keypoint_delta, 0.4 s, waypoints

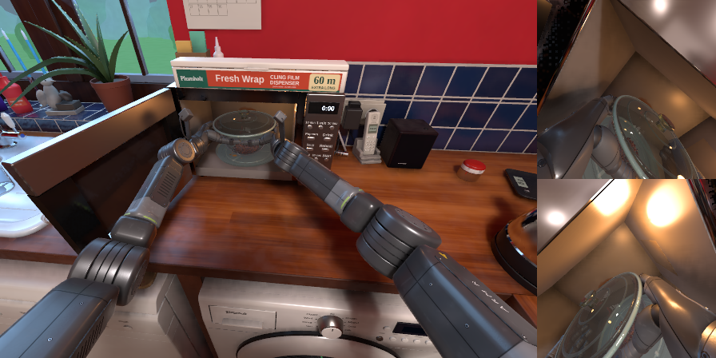R -39 341 696, -79 23 56, 57 -1 82, 96, tips 14 -24 115, 20 125 111, 4 122 116, -13 116 116, -27 111 97. L -127 339 701, 83 23 50, 51 1 -86, 96, tips 15 24 115, 19 -124 112, 3 -120 116, -13 -117 116, -28 -111 97. Base. Head 0 34. Camera 1388, 0 61 80, 100 0 0

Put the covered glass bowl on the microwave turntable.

R503503469503503517516505507t501498499i501497502m501500500r500505497l500503497 L495504469498502516485505507t500502499i501503503m501500500r500495497l500495496 B500500500 E499500
